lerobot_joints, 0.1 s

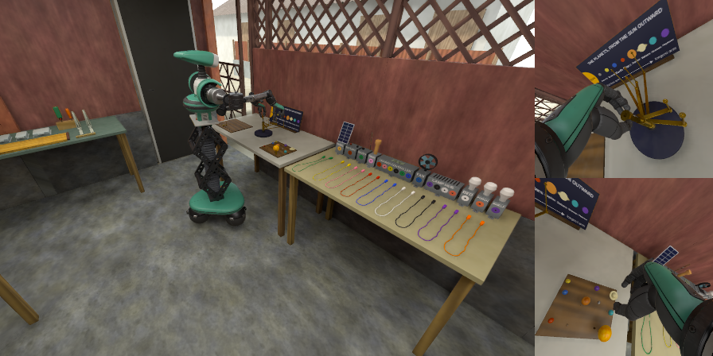R joints 96 77 -98 113 -114 57 -138, 500 -316 1071, 0 0 -100, 100 2 0, 20, tips 15 22 125, 15 72 125, 6 43 74, -10 40 66, -21 39 60. L joints 32 6 -38 99 -11 -99 59, 519 64 983, 5 -1 -100, -90 -44 -5, 15, tips 15 -32 124, 24 -63 125, 6 -62 125, -11 -42 56, -22 -42 51. Torso joints 360. Base. Camera -320 -1976 1659, 34 78 -53, 92 -40 -1
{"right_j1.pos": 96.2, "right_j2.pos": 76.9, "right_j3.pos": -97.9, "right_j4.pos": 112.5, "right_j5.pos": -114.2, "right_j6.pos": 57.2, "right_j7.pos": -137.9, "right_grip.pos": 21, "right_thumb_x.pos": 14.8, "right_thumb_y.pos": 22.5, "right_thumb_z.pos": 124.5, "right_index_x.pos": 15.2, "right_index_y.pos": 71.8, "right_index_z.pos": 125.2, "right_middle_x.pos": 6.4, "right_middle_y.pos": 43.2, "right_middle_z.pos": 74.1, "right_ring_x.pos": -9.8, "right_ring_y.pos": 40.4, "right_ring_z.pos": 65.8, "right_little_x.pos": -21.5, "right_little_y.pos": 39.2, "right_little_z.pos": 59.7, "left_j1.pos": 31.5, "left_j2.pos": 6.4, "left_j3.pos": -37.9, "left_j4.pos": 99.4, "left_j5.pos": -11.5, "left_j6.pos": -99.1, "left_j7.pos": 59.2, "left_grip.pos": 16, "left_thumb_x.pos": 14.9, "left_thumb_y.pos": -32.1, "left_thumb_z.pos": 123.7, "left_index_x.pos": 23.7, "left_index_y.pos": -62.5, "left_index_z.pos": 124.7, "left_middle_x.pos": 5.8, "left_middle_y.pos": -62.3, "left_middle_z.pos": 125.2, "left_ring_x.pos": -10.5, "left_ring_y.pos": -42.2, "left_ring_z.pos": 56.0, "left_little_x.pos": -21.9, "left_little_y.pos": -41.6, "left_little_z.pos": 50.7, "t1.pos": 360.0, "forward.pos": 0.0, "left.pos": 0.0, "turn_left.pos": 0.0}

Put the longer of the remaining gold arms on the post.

{"right_j1.pos": 96.2, "right_j2.pos": 76.9, "right_j3.pos": -97.9, "right_j4.pos": 112.5, "right_j5.pos": -114.2, "right_j6.pos": 57.3, "right_j7.pos": -137.9, "right_grip.pos": 21, "right_thumb_x.pos": 15.0, "right_thumb_y.pos": 23.0, "right_thumb_z.pos": 124.5, "right_index_x.pos": 15.1, "right_index_y.pos": 72.2, "right_index_z.pos": 125.5, "right_middle_x.pos": 6.3, "right_middle_y.pos": 43.3, "right_middle_z.pos": 74.6, "right_ring_x.pos": -9.9, "right_ring_y.pos": 40.6, "right_ring_z.pos": 65.5, "right_little_x.pos": -21.0, "right_little_y.pos": 39.2, "right_little_z.pos": 59.2, "left_j1.pos": 32.6, "left_j2.pos": 5.8, "left_j3.pos": -39.6, "left_j4.pos": 97.4, "left_j5.pos": -13.3, "left_j6.pos": -98.9, "left_j7.pos": 59.5, "left_grip.pos": 1, "left_thumb_x.pos": 15.6, "left_thumb_y.pos": -48.2, "left_thumb_z.pos": 118.6, "left_index_x.pos": 22.4, "left_index_y.pos": -55.2, "left_index_z.pos": 122.2, "left_middle_x.pos": 5.6, "left_middle_y.pos": -53.6, "left_middle_z.pos": 121.1, "left_ring_x.pos": -10.7, "left_ring_y.pos": -42.4, "left_ring_z.pos": 55.8, "left_little_x.pos": -21.5, "left_little_y.pos": -41.6, "left_little_z.pos": 50.7, "t1.pos": 360.0, "forward.pos": 0.1, "left.pos": 0.1, "turn_left.pos": 0.0}
